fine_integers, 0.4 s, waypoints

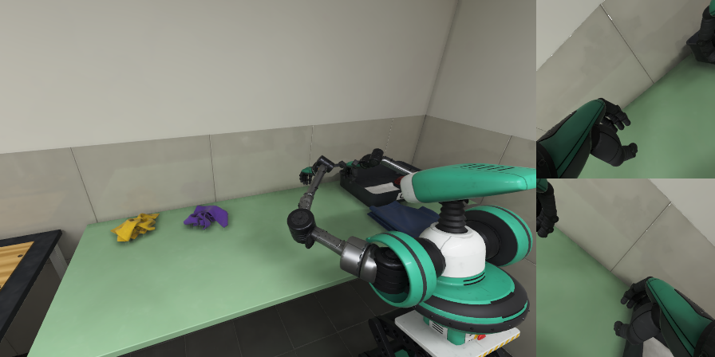R 701 -118 175, 17 1 -99, 98 6 17, 32, tips 15 23 124, 21 71 125, 4 71 125, -13 71 122, -28 72 109. L 706 105 178, 17 -1 -98, -98 8 -17, 33, tips 15 -23 124, 21 -71 126, 4 -71 125, -13 -71 121, -27 -73 109. Base. Camera -264 711 774, 84 -32 -45, -35 -94 1
70087,-11841,17535,20644,22016,1848,3216,1525,2342,12422,2115,7059,12548,417,7057,12520,-1297,7062,12195,-2775,7238,10943,70603,10541,17830,-20453,22114,-1858,3291,1520,-2278,12443,2096,-7059,12575,387,-7080,12509,-1257,-7078,12127,-2743,-7272,10929,0,0,0

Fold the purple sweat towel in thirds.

70067,-11843,17572,20642,22010,1851,3212,1512,2295,12414,2118,7054,12550,398,7132,12511,-1294,7066,12192,-2777,7250,10943,70605,10546,17884,-20450,22113,-1867,3289,1509,-2247,12415,2097,-7121,12522,372,-7105,12519,-1254,-7082,12124,-2739,-7253,10929,78,12804,-8
